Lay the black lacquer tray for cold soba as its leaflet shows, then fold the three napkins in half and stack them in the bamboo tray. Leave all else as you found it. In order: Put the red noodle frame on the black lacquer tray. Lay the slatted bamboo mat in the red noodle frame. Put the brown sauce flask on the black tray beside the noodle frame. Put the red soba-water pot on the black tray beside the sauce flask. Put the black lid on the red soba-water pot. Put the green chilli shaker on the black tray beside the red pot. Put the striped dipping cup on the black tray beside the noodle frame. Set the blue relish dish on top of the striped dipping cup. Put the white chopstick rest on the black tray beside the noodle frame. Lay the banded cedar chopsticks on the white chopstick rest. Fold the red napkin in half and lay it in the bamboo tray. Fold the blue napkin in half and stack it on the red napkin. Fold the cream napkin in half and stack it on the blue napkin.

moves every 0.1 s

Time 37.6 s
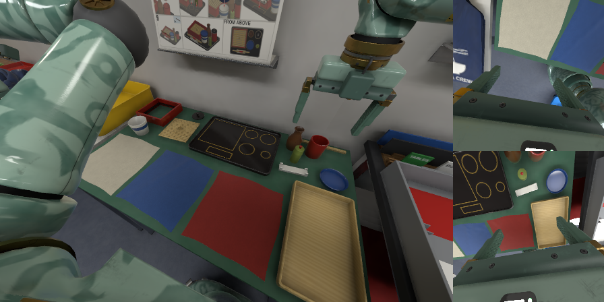C547 R554554318501600499593499464110e598507262 L385559317501600500593499464110e456513322 E522547

R500499499
L500500499 E501490
E502465
L500499499 E504431
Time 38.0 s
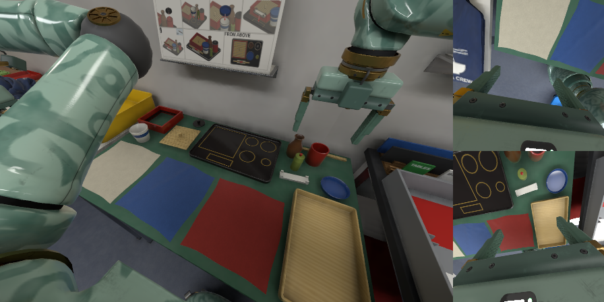C543 R555556317501600499593499463110e598508260 L385560317501600500593499463110e457514321 E522543

E506401
E507385
E507389
E505411
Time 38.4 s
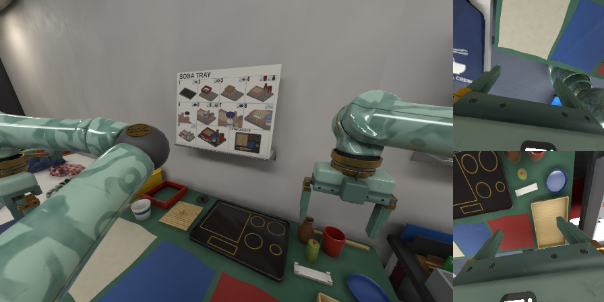C516 R557566313501600499592499460110e599518255 L388570317501600500592499460110e460524320 E524516

E503445
hold
hold
hold
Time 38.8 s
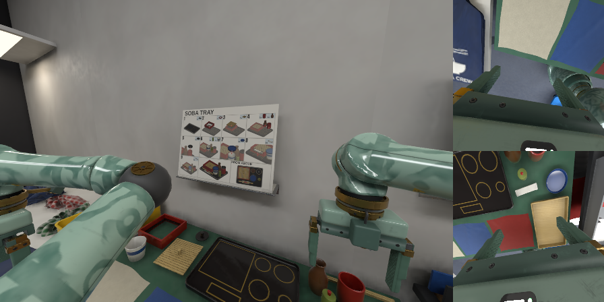C508 R558569312501600499591499460110e599522254 L389574318501600500591499460110e460527320 E524509

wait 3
E499503
E494519
E484548
E473582
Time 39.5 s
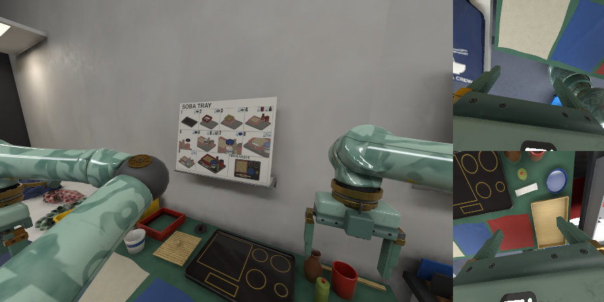C512 R556567313501600499592499462110e598520256 L387572316501600500592499462110e458526319 E523513

E463612
E457631
E455637
E458628
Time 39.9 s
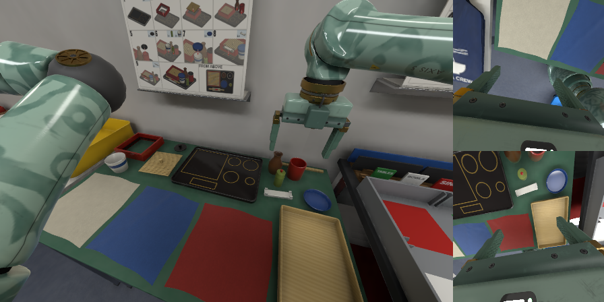C542 R540556324501600499598499478110e592509275 L373561298501600500598499478110e443514313 E513542

E465604
E476570
hold
hold
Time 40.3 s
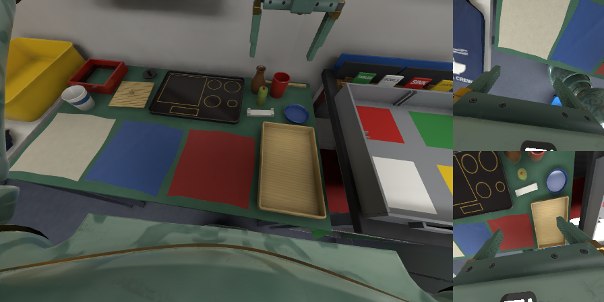C563 R528549334501600499600499490110e586502292 L366554287501600500600499491110e433508311 E506563

hold
hold
hold
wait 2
B501502500
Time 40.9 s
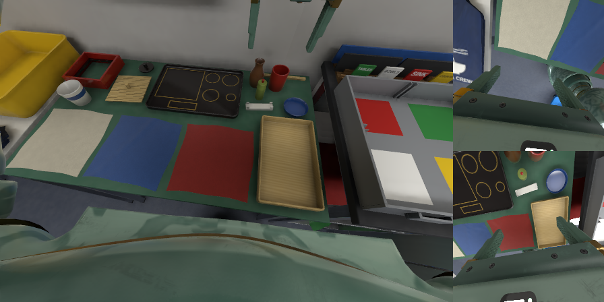C564 R527549334501600499600499491110e585502292 L365554286501600500600499491110e433508311 E506564

B505508500
R499500500 B510515500
B515522500
B518527500
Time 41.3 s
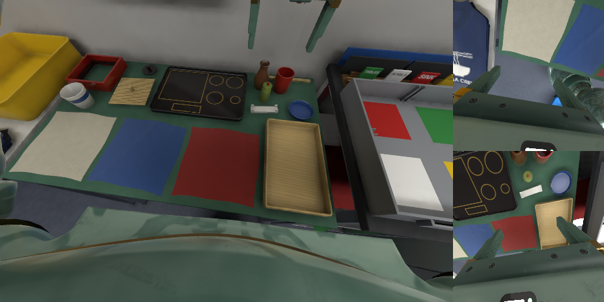C564 R527549335501600499600499491110e585502293 L365554286501600500600499491110e432508311 E506564

B519529500
B519529500
B518527500
B515523500
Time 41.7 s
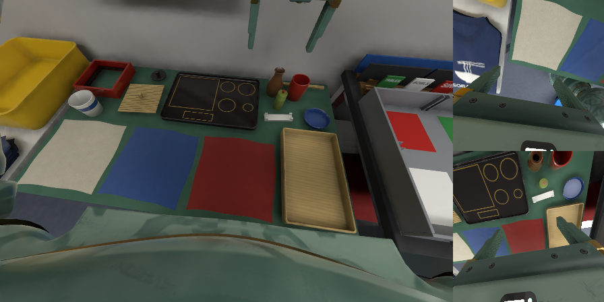C564 R527549335501600499600499491110e585502292 L365554286501600500600499491110e433508311 E506564

B511516500
B506509500
hold
hold
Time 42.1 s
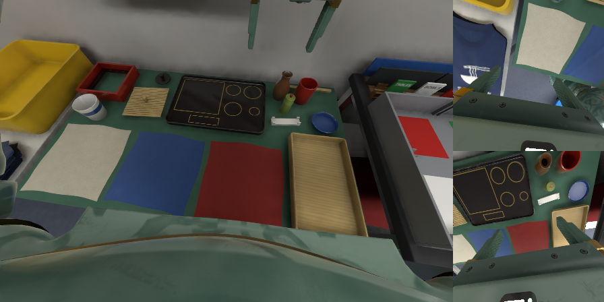C564 R527549335501600499600499491110e585502292 L365554286501600500600499491110e433508311 E506564

hold
hold
R502501501501500500500 L503502506501500500497
R504504502502500500493 L507504515503500500490
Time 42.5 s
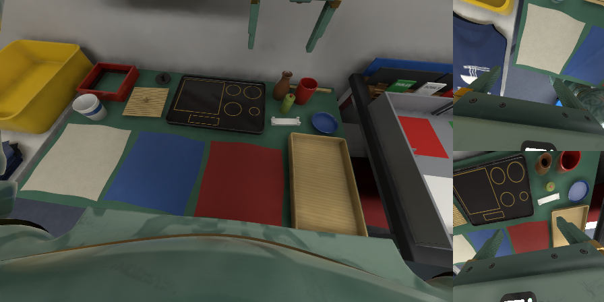C564 R528549335501600500600499491110e586502292 L366554287501600500600499491110e433508311 E506564

R507507505503500500500 L513507526505501499500
R509510507504500500493 L517510535507501499492
R510510507505500500500 L519511540508501499500
R510510507505500499495 L519512541508501499493
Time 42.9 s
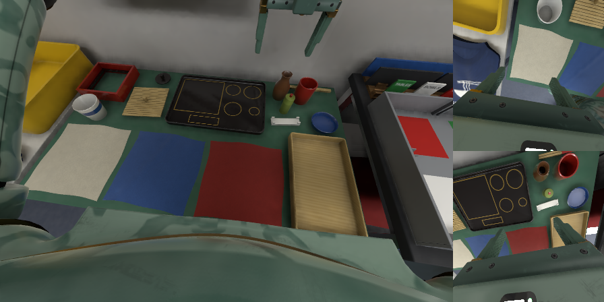C564 R531553337501600505600500491098e589505292 L372558301502600509600499490092e441513312 E506564

R510510507505500499500 L518511540508502499500
R509511508506500500494 L518511539508502499493
R510511508506500500500 L519511539508501499500
R510511507505500500496 L519511539508501499492
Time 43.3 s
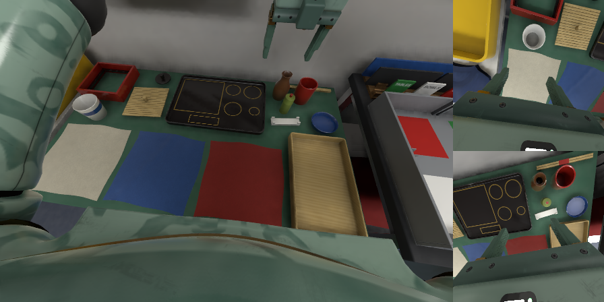C564 R535558341502599513600500491087e593509292 L380563318503598520599499488078e449521314 E506564

R510510507505500499500 L519511540509501499500
R509509507505500499494 L519512540509501499492e516520499
R510509507505500500500 L519513539508501499500
R510510508505500500495 L518515538508501499494
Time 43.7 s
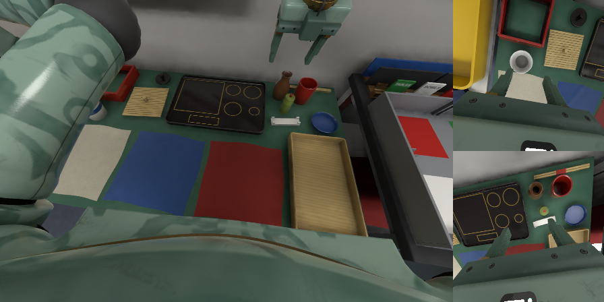C564 R539563344502598520600500491077e597513291 L388569335504595531599500487062e456530313 E506564

R510511508506500500500 L517517538506501499500
R510511507506500500496 L515519536504501499495
R510510507505500499500 L515521534
R509510507505500499494 L515524533502500500494
